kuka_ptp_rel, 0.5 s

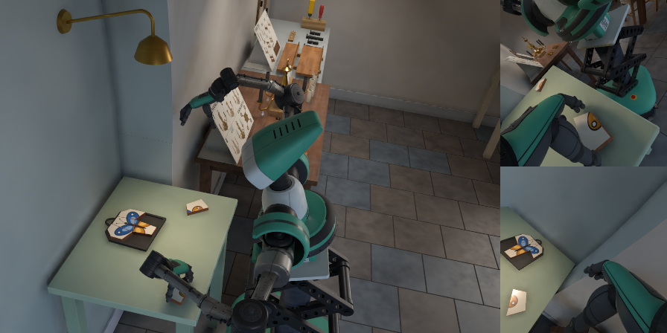R joints 22 120 40 114 115 -84 41, 434 -258 331, -1 0 -100, 100 0 -1, 96, tips 15 -12 123, 21 106 124, 4 106 125, -13 107 122, -28 104 102. L joints 102 83 -85 115 126 -87 -85, 391 272 28, 0 0 -100, 44 90 0, 88, tips 15 5 124, 23 -99 126, 6 -98 125, -10 -40 66, -22 -39 60. Torso joints 124. Base. Camera 186 1294 1294, 2 -81 -59, -99 -9 10

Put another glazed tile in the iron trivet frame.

L: PTP_REL {A1 -1.24, A2 -0.01, A3 -0.60, A4 -0.05, A5 -0.77, A6 1.17, A7 -0.91}
L: GRIP(87.8)
